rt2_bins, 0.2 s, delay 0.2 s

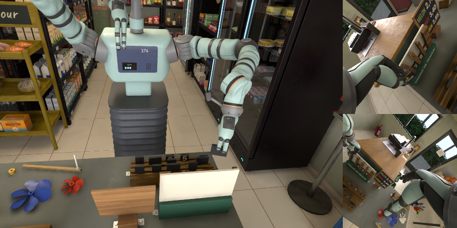R 403 -40 540, 0 0 -100, 100 0 0, 81, tips 13 -10 103, 18 89 104, 3 90 105. L 576 265 254, -20 5 -98, -93 30 21, 6, tips 13 -31 104, 18 -49 105, 3 -50 105. Base. Camera 1074 8 701, -83 14 -53, 14 99 5

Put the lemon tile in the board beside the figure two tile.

0 128 128 128 128 128 128 0 128 128 128 128 128 128 128 128 128 140 129 123 127 128 142 255 128 128 128 128 128 128 128 128 128 128 128 128
